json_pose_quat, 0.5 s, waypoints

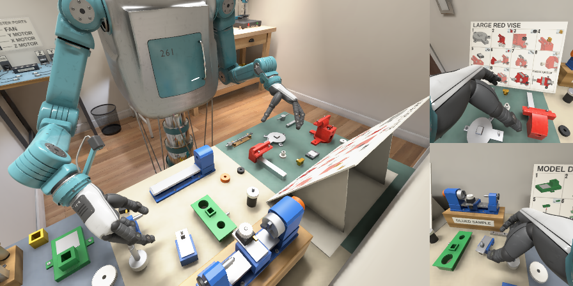R 513 -321 120, 14 63 -77, 98 -20 2, 36, tips 15 12 125, 15 82 126, 6 43 74. L 438 201 129, 32 -56 -76, -87 -50 0, 96, tips 15 12 123, 21 -106 124, 4 -106 125. Base. Camera 792 -334 503, -65 46 -61, 60 80 -3
{"right": {"position": [0.513, -0.321, 0.120], "rotation": [0.210, -0.727, -0.595, -0.270], "gripper": 0.036, "thumb": [0.015, 0.012, 0.125], "index": [0.015, 0.082, 0.126], "middle": [0.006, 0.043, 0.074]}, "left": {"position": [0.438, 0.201, 0.129], "rotation": [0.173, 0.813, -0.470, 0.296], "gripper": 0.096, "thumb": [0.015, 0.012, 0.123], "index": [0.021, -0.106, 0.124], "middle": [0.004, -0.106, 0.125]}, "base": [0.000, 0.000, 0.000]}

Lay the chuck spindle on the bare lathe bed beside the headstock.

{"right": {"position": [0.503, -0.412, 0.059], "rotation": [0.256, -0.720, -0.552, -0.333], "gripper": 0.037, "thumb": [0.015, 0.011, 0.125], "index": [0.015, 0.083, 0.126], "middle": [0.006, 0.043, 0.073]}}
